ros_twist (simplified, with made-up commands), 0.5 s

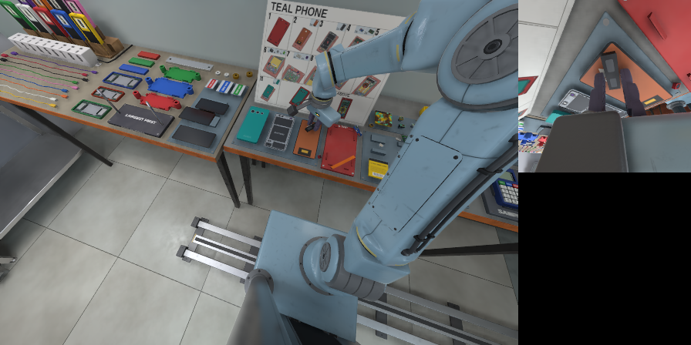R 472 163 850, 0 0 -100, -62 -79 0, 21. Base. Camera 1 204 1310, 44 14 -89, 31 -95 0

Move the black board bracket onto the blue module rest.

twist: {linear: {x: 0.000, y: 0.000, z: 0.000}, angular: {x: 0.00, y: 0.00, z: 0.00}}
gripper: {position: 0.000}
cmd_vel: {linear: {x: 0.000, y: 0.000}, angular: {z: 0.000}}
